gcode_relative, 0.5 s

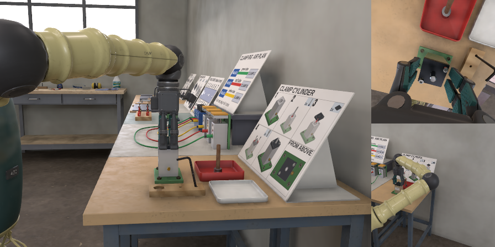R 676 9 108, -1 0 -100, 21 -98 -1, 69. Camera 810 -923 315, -9 98 -16, 100 9 1

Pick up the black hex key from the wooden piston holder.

G91 G1 X0.2 Y-0.2 Z9.7 A0.0 B0.0 C0.0 S68.4
